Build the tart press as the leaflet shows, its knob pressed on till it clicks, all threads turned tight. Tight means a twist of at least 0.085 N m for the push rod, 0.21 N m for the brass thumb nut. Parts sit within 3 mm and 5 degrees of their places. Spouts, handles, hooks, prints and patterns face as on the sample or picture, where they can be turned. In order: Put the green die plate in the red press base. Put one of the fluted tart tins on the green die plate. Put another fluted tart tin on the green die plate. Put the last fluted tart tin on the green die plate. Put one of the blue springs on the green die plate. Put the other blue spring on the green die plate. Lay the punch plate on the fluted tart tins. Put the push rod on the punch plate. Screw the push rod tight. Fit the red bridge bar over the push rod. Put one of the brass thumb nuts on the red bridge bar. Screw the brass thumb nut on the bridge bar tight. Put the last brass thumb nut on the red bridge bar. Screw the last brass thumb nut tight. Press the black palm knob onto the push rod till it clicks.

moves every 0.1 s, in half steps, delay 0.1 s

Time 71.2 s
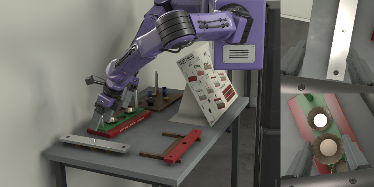C518 R473666709467590471435501576054e527572786 L459656633462591519545500589074e523562565

hold
hold
R502516498
R502530498
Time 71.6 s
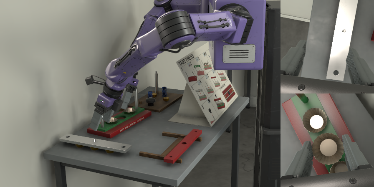C518 R472667709465590472437500578054e527573786 L459656633462591519545500589074e523562565

R502544498
R500544500
R500540500
R502530500500500500510
